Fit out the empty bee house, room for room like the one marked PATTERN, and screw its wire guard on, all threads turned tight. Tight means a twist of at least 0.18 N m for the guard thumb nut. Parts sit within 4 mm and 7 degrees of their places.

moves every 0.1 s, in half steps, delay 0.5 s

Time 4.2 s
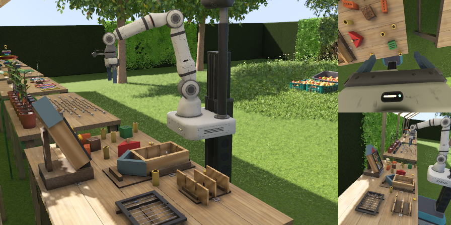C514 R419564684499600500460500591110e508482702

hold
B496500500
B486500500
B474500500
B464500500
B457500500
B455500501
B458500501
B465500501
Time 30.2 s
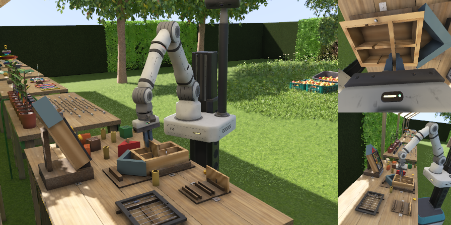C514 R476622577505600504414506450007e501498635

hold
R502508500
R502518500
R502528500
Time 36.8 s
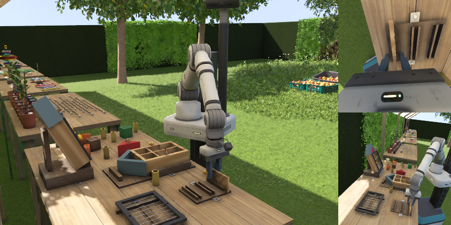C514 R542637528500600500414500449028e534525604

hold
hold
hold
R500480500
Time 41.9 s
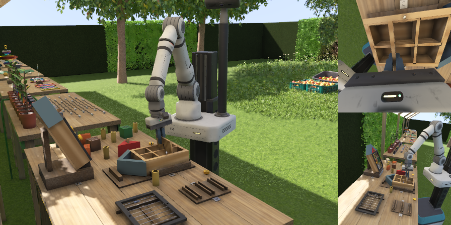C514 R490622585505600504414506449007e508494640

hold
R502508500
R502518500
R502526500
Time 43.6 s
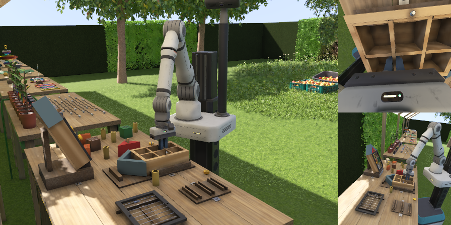C514 R491635585500600500414500449007e507498633

hold
hold
hold
R500482500
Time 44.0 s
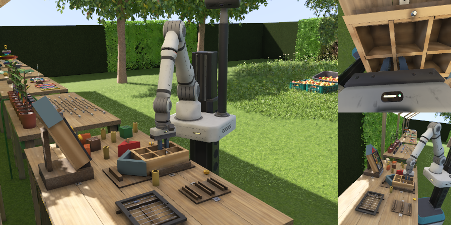C514 R491635585499600500414500449020e507498632

R498462498
R493444491
R484440476500500500525
R467456441500504500500
R453476407500506500500
R455490385502508500500
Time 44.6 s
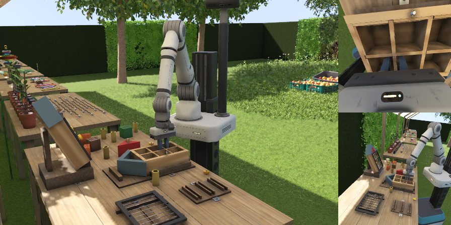C514 R491633585500600500414500449020e508496635

R467492380500510500500
R485492384500510500500
R496492389500508500500
R509494400498506500500
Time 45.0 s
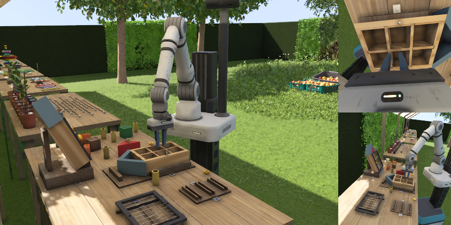C514 R486622577499600500413499450031e507497635

R516498415498506500500
R518504433
R517512449498502500500
R511520471498502500500
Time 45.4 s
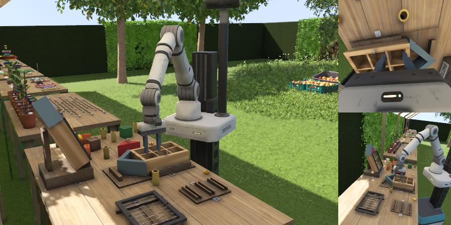C514 R480620552500600501410500456045e504509621

R505520490
R502514498
hold
R500500500
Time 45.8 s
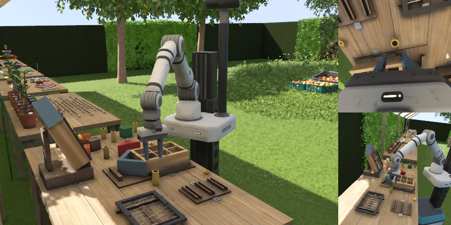C514 R484620535500600501409500459045e505517612

hold
hold
hold
hold
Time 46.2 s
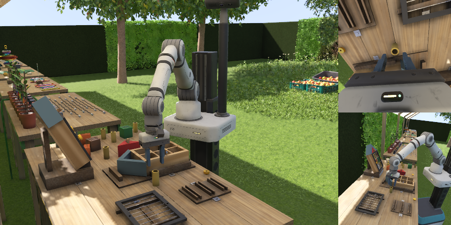C514 R485624532500600500408500460045e505520610

hold
R500518500
R500536498
R500540498
R500530500
R500518502
R500510500
R500504500
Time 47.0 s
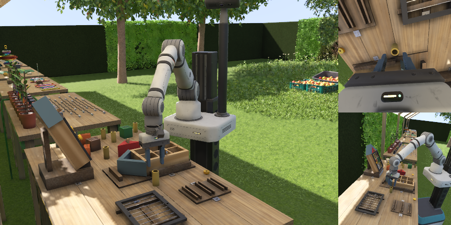C514 R485628532500600500408500460045e505521609

hold
hold
R500498500500500500460
R500500500500500500460
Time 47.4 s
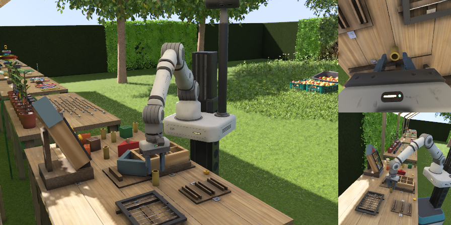C514 R485632532500600500408500460045e504524607

R500500500500500500460
R500500500500500500465
hold
hold
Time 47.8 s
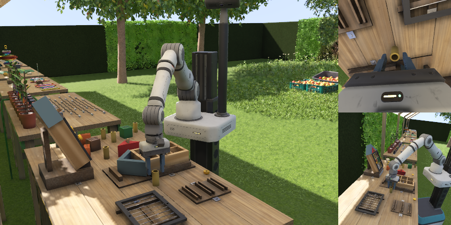C514 R485632532500600500408500460040e504524607

hold
hold
R500478502
R500456502
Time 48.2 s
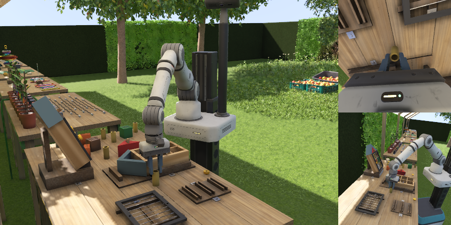C514 R485633532500600500408500460026e504524607

R497432510500498500500
R492420521500496500500
R484414547500492500500
R475418570502488500500
R470440584502488500500
R472466582500490498500
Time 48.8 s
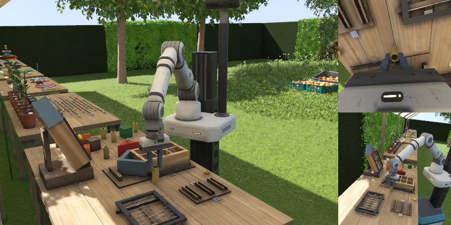C514 R484624533500600500409500459026e505519610

R475492568500492498500
R481508552502494500500
R489522529
R497526508
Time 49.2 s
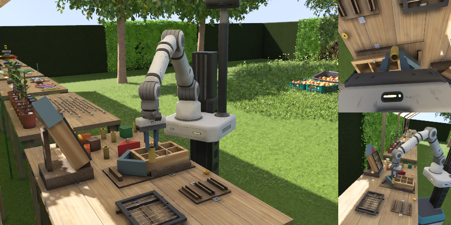C514 R480608546500600500412500453026e505506623

R500518500
hold
hold
hold
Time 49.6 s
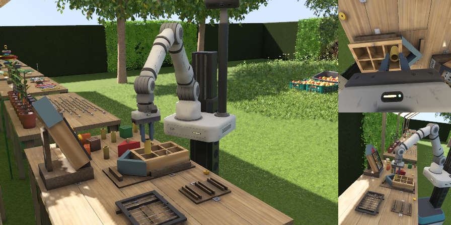C514 R475609557501600500414501449026e503501630

hold
hold
hold
hold
